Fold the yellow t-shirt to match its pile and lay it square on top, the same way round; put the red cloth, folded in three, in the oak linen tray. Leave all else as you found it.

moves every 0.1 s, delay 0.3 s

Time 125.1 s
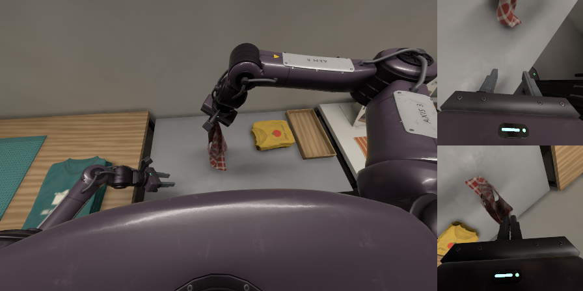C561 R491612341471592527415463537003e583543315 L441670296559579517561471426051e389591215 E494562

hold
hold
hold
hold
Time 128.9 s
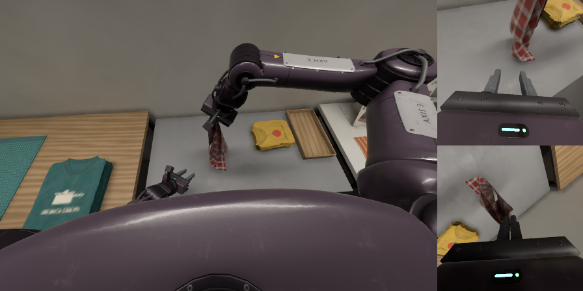C561 R491612341471592527415463537003e583543315 L462670306539568563589491455039e415599193 E494562

L504499501502497500497e493501506
L499500499501500500496e483500509
L503500503502497500500e497504507
L511500508506492500500e520509504
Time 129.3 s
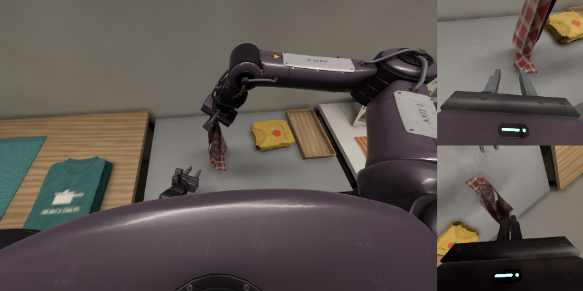C561 R490612341471592527415463537003e583543315 L469670311526560575595496470039e426602191 E494562

L517501511508488501500e535511503
L519502512508487501500
L518504515509487501500
L516506517509487500500
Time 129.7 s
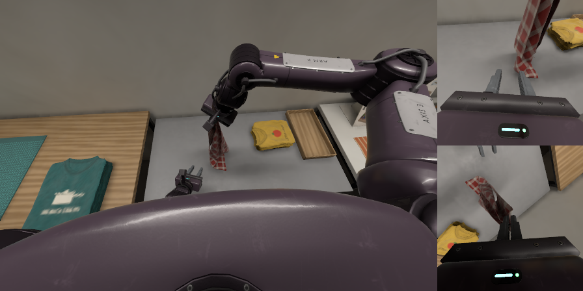C561 R491612341472592527415463537003e584543315 L473671313520555581597497478035e427603193 E494562

L513506517508488500500
L511506515507490501500
L509506512505492500500
L507504509504493500500
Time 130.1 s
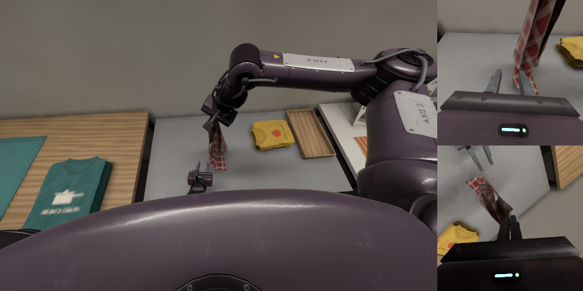C561 R490612341471592527415463537003e583543315 L479673321503544590600500497035e443608198 E494562

L504502506503495500500
L503502503502497500500e506503510
L501501501e500503508
hold
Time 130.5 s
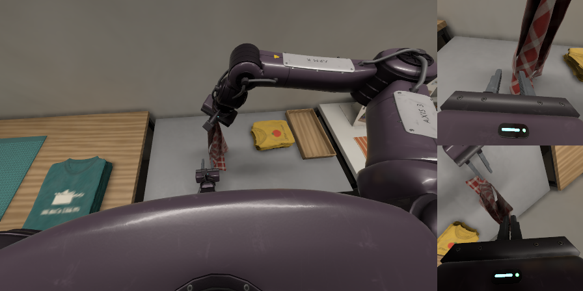C561 R490612341471592527415463537003e583543315 L483675326491537592600500509035e456610205 E494562

hold
hold
hold
hold
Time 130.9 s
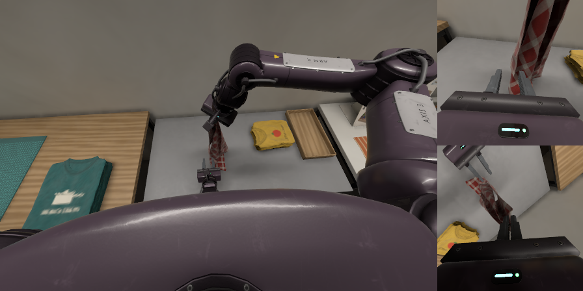C561 R491612341471592527415463537003e583543315 L484676327489536593599500511035e457611208 E494562

hold
hold
hold
hold
L499500501
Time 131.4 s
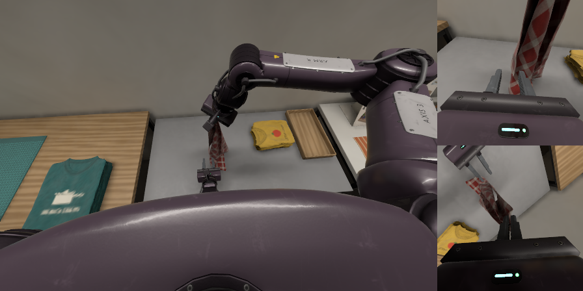C561 R491612341471592527415463537003e583543315 L484676327489536593599500511035e457611208 E494562

L498500503
L498501505
L497503507
L497503509
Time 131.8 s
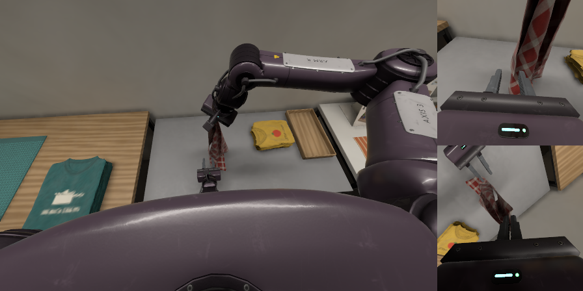C561 R491612341471592527415463537003e583543315 L484676328490536593599500511035e457611208 E494562

L498503509e497504513
L498503509e495505514
L497503508e496504513
L497503509e499503512
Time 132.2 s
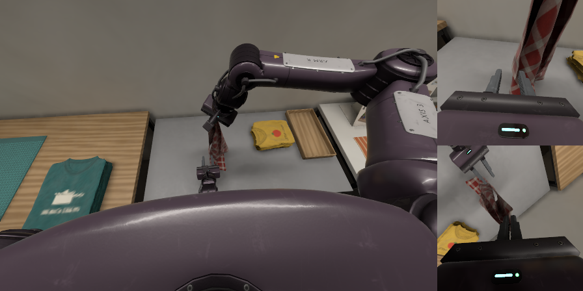C561 R491612341471592527415463537003e583543315 L483678332490536593599500511035e457612211 E494562

L498503508e501503511
L499502506
L499501503
L499500501
